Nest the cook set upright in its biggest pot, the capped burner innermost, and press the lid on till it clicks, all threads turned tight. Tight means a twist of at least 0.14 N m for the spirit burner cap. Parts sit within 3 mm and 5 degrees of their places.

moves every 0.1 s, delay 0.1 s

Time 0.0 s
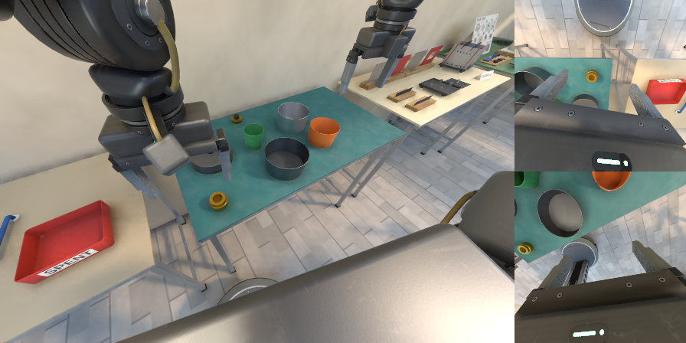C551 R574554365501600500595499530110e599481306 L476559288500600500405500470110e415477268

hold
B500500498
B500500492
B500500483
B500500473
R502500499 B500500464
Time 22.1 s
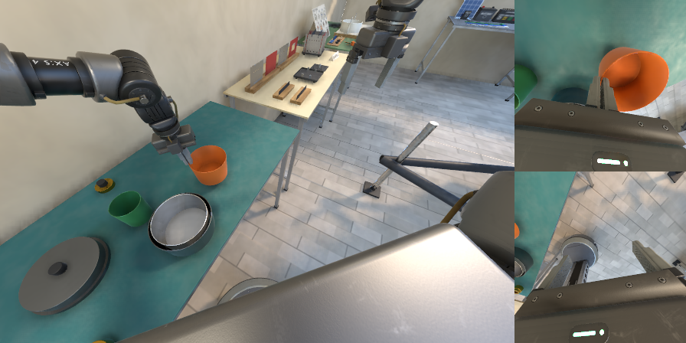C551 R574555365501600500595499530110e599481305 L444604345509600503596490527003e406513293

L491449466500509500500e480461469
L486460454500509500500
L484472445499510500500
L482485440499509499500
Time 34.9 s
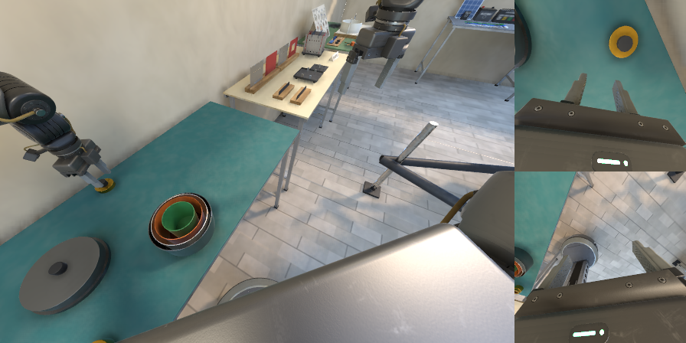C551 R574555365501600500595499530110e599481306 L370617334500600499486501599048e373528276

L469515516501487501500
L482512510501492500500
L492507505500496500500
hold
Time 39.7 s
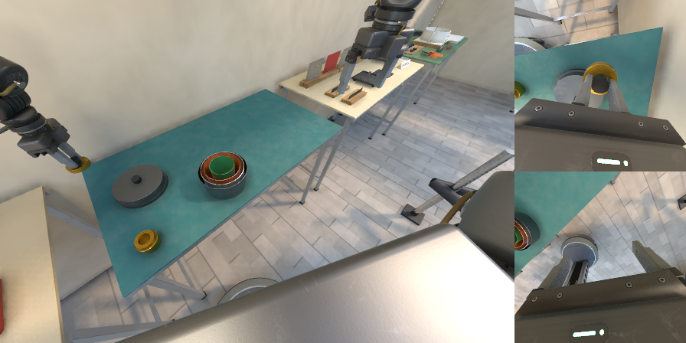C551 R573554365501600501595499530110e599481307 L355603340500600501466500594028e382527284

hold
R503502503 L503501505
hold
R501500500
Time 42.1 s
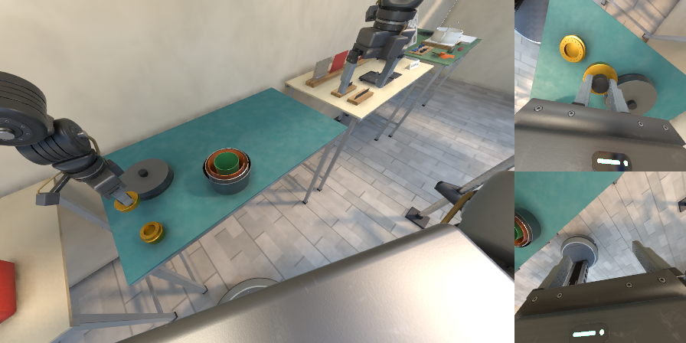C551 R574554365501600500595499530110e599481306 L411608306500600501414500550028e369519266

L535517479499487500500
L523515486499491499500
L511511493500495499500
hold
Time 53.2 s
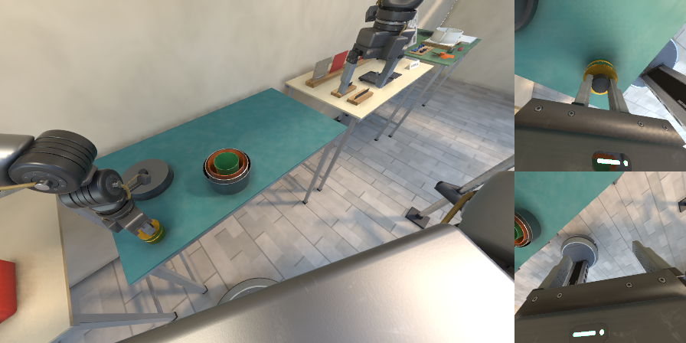C551 R574555365501600500595499530110e599481306 L422625294500600500570501429028e371529274

L501506500500566500500e500504502
L501506500500566500500e501504502
L501506500499565500500e501505503
L500506500499565500500e500504502
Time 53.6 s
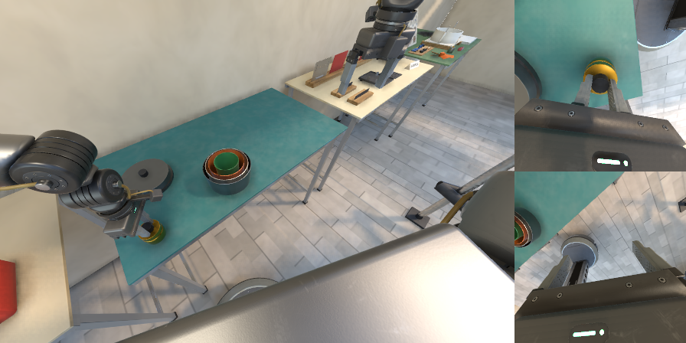C551 R574555365501600500595499530110e599481306 L422626294500600501504501400028e371529274

L500506500499566500500e500504502
L500506500500562500500e502503502
L500506499500543500500
hold
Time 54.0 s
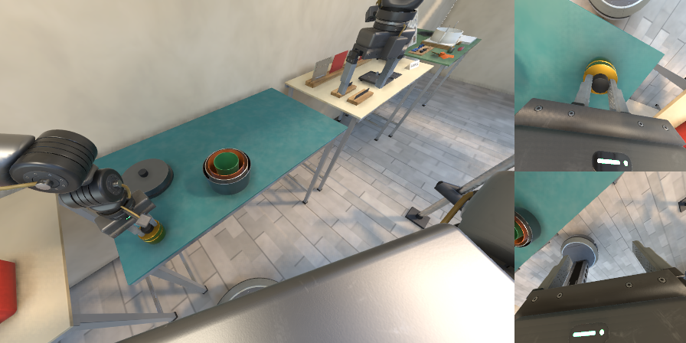C551 R574555365501600500595499530110e599481306 L422626294500600500431500428028e371529274

hold
L500506499499501500500
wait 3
L500503499
L500500499500500500510
L500500499500500500509
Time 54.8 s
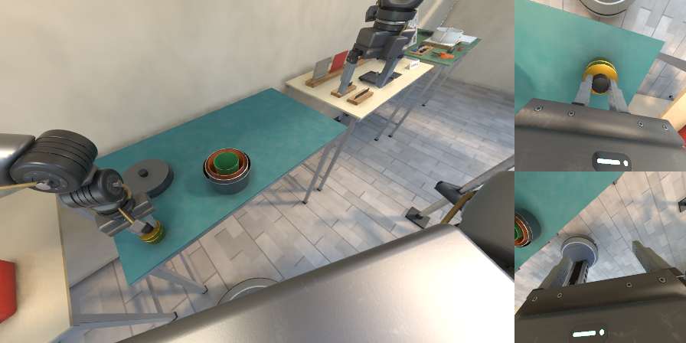C551 R574555365501600500595499530110e599481306 L422626294500600500425500434028e371529274

hold
hold
L500499500499496500500
L500500500500477500500
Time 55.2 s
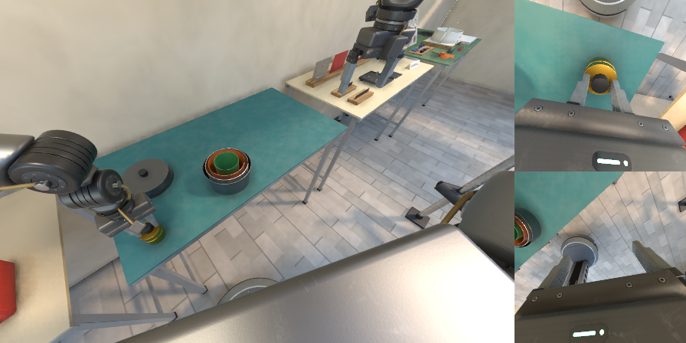C551 R574554365501600500595499530110e599481306 L422626294500600500425500434037e372529274

L500500501500455500500
L500500500500440500500e500500500
L500500500500436499500
L500500500500435500500
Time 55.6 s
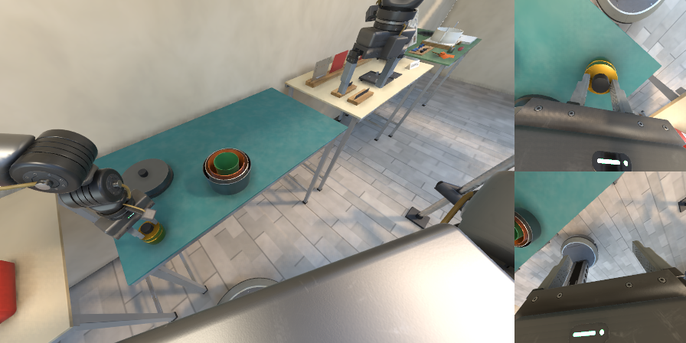C551 R574554365501600500595499530110e599481306 L422625294500600500462500408037e372529274

L500500500500435500500e500499500
L500500500500435500500
L501500500500435500500
L500500499500435500500e501500500
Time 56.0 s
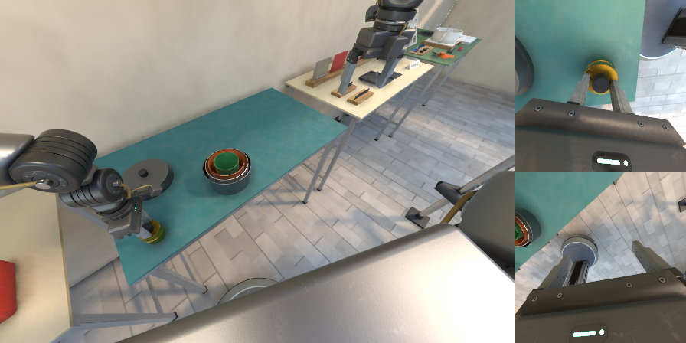C551 R574555365501600500595499530110e599481306 L422626294500600500552500415037e371530274

L500500499500435500500
L500500500500435500500
L500500500500436500500e502501501
L500500500500436500500
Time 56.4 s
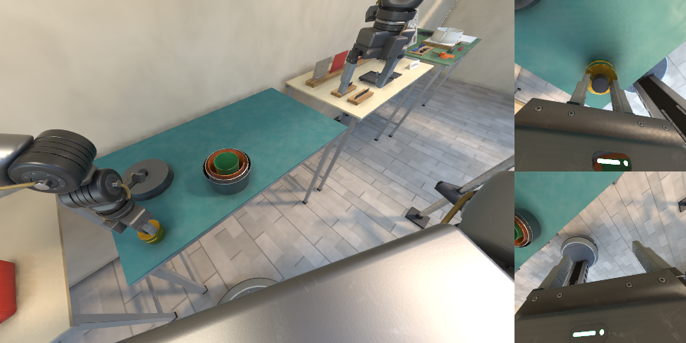C551 R574555365501600500595499530110e599481306 L422625294500600500598500482037e371530274

L500500500500436500500
L500500500500435500500e501498500
L500500500500435500500
L500500500500435501500
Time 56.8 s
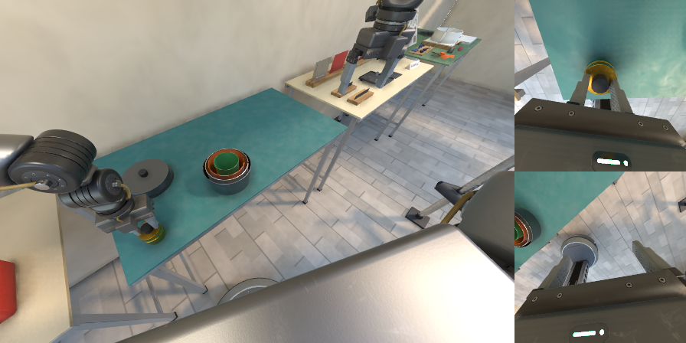C551 R574555365501600500595499530110e599481306 L422625294500600500579500561037e371529274

L500500499500436500500
L500500500500435500500e501500501
L500500500500434500500
L500500500500435500500
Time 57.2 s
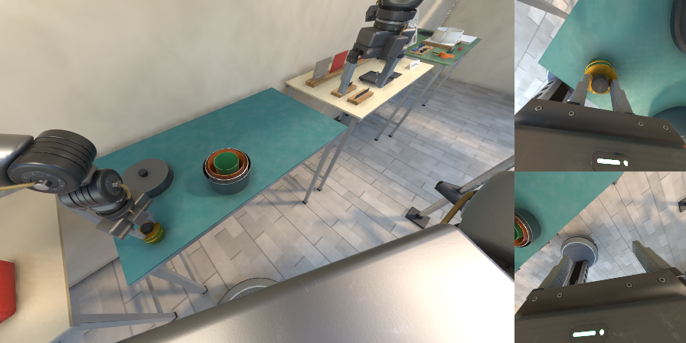C551 R574555365501600500595499530110e599481306 L422626294500600500508500600037e371529274

L500500499500439500500
L500500500500459500500e500499500
L500500500500481500500
hold
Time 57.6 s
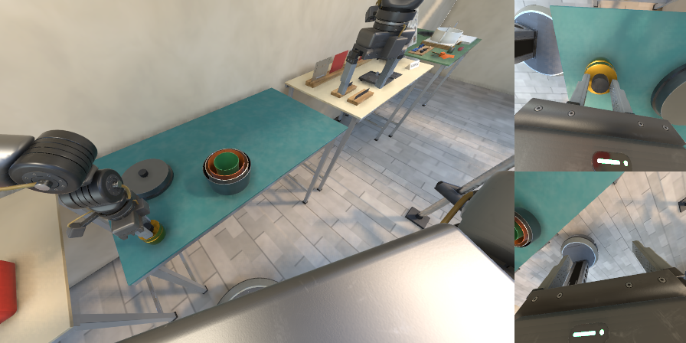C551 R574555365501600500595499530110e599481306 L422626294500600500445500583037e371530274

L500500500500500500463
L500500500
hold
hold
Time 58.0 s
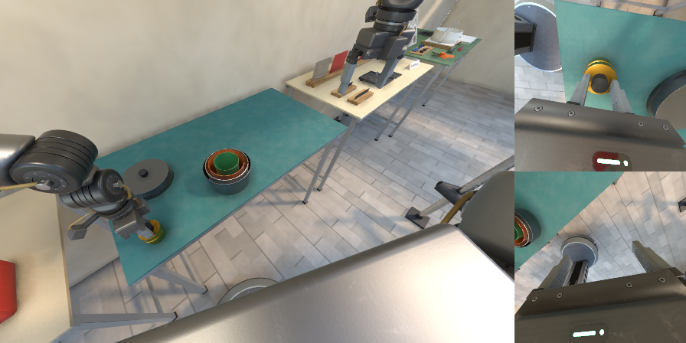C551 R574555365501600500595499530110e599481306 L422626294500600500444500583029e371530274

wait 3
L500504500
L500507500500503500500
L500508500500523500500
L500508500499545500500
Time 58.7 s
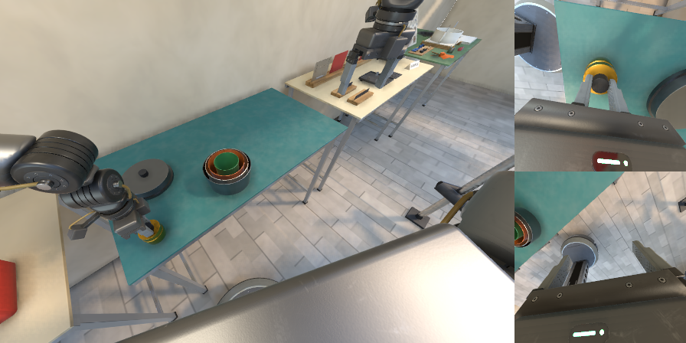C551 R574555365501600500595499530110e599481306 L422626294500600500444500583028e371530275

L500508500499560500500e500504502
L500508500499564500500e500503502
L500507500500565500500e502503502
L500507500500566500500e499504501
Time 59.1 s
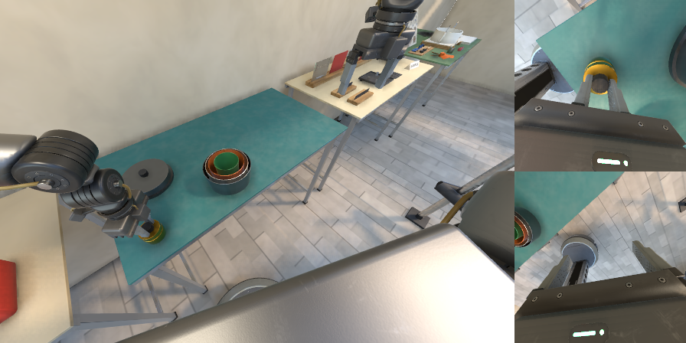C551 R574555365501600500595499530110e599481306 L422626294500600500517500599028e371530275

L500507500500565500500e501504502
L500507500499566500500e499506502
L500507500499566500500e500505502
L500507500499566500500e500505502
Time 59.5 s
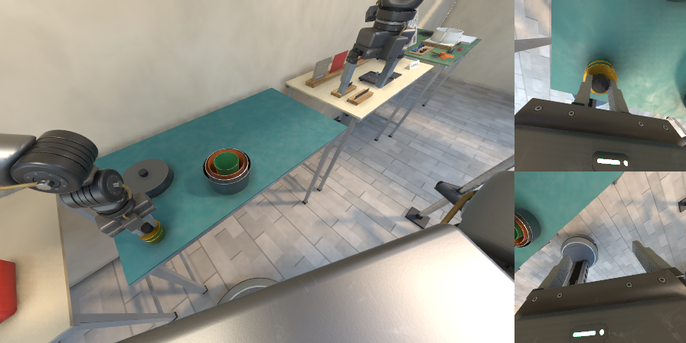C551 R574555365501600500595499530110e599481306 L422626294500600500584500554028e371530275

L500507500500566500500e500503501
L500507500500565500500e499504501
L500507500499566500500e500504502
L500507500499566500500e500505502
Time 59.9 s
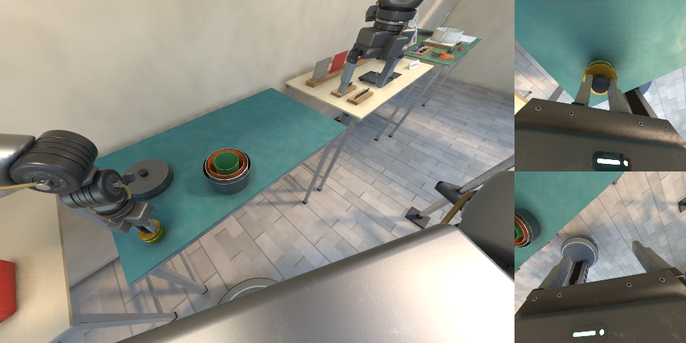C551 R574554365501600500595499530110e599481306 L422626294500600501596500474028e371529275

L500507500499566500500e500504502
L500507500500566500500e501504502
L500507500500566500500e501503502
L500506500499566500500
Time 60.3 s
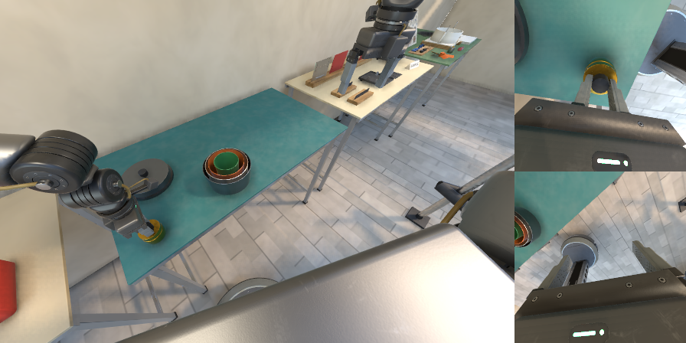C551 R574554365501600500595499530110e599481306 L422626294500600501554500416028e371529275

L500506500499565500500
L500506500500565500500
L500506500500566500500e501504502
L500506500500562500500e501503502
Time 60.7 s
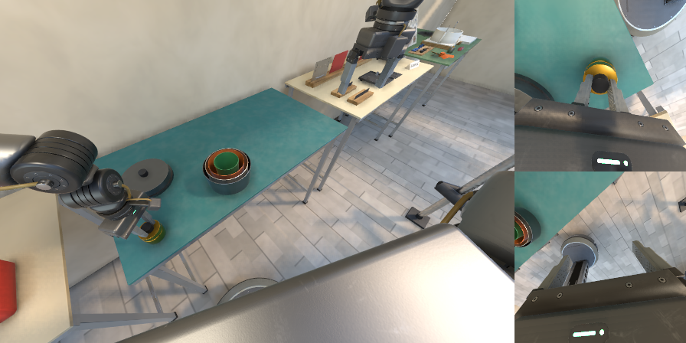C551 R574555365501600500595499530110e599481306 L422626294500600500473500404028e371529274

L500506500500543500500
hold
hold
hold
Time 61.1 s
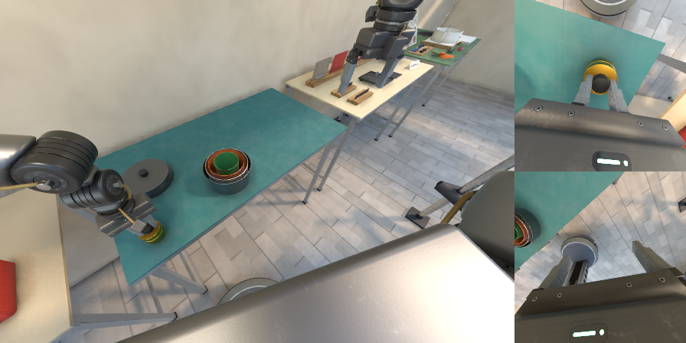C551 R574555365501600500595499530110e599481306 L422626294500600500425500434028e371529275

L500503500
L500500500500501500510
L500500500500501500509
hold
L500500499500500500500
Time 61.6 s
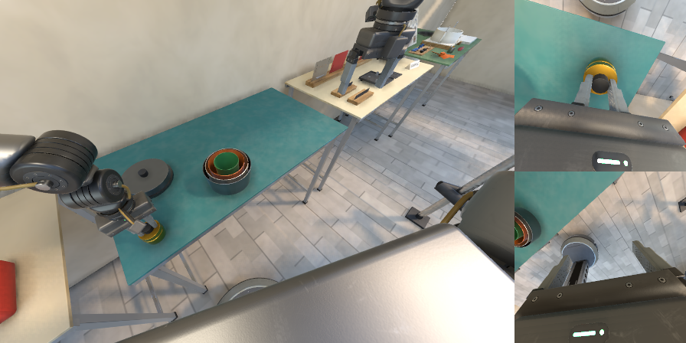C551 R574555365501600500595499530110e599481306 L422626294500600500424500435028e372529274

hold
hold
hold
hold
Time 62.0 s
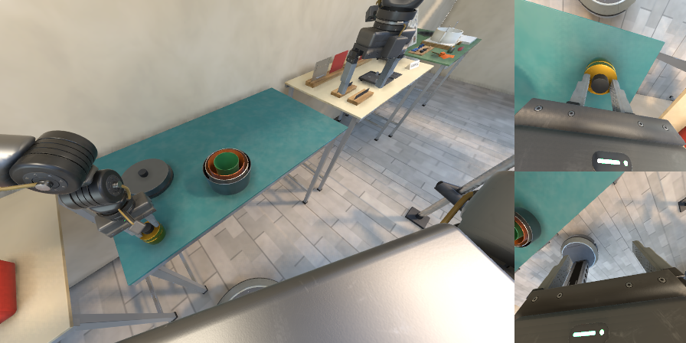C551 R574555365501600500595499530110e599481306 L422626294500600500424500435037e371529274

L500500500500496500500
L500500500500477500500
L500500500500455500500
L500500500500439500500e500499500
L500500500500436500500
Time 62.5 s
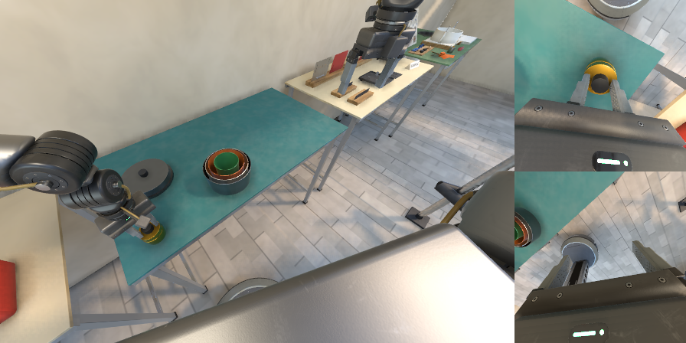C551 R574555365501600500595499530110e599481306 L422626294500600500444500417037e371530274

L500500500500435500500
L500500500500435500500e500500500
L500500500500435500500
L500500500500435500500
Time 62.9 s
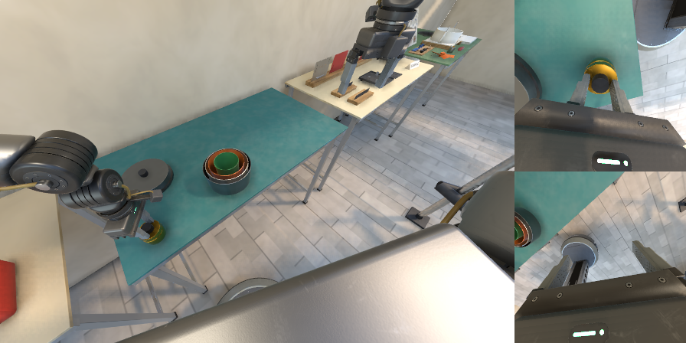C551 R574555365501600500595499530110e599481306 L422626294500600500523500403037e371529274

L500500500500435500500e500499500
L500500500500435500500
L500500500500435500500
L500500500500435500500e502501501
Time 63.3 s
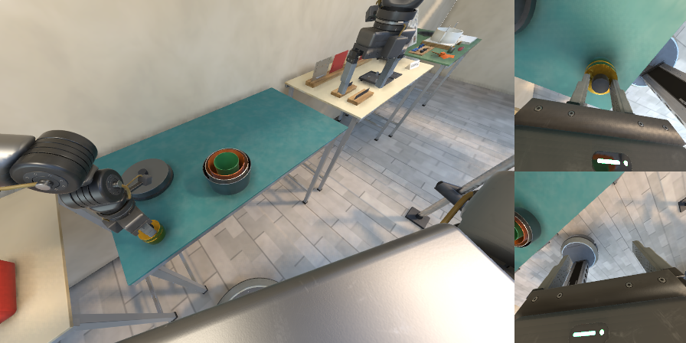C551 R574555365501600500595499530110e599481306 L422626294500600500592500461037e371529274

L500500500500435500500
L500500500500435500500
L500500500500436500500e500499500
L500500499500435500500
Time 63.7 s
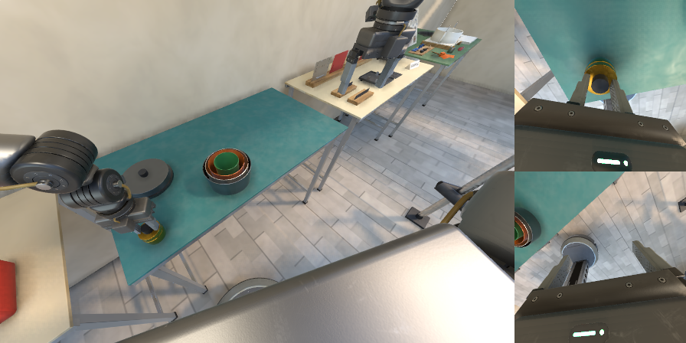C551 R574555365501600500595499530110e599481306 L422626294500600500594500533037e371530274

L500500500500436500500
L500500500500435500500
L500500500500435500500e500499500
L500500499500435500500
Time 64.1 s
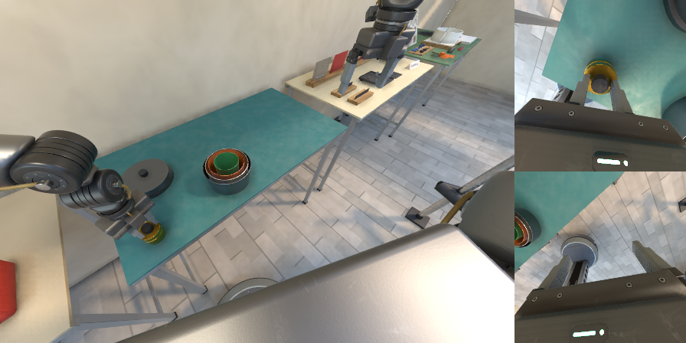C551 R574555365501600500595499530110e599481306 L422626294500600500529500596037e371530274

L501500500500435500500
L500500500500435500500e502499501
L500500500500435500500
L500500500500439500500
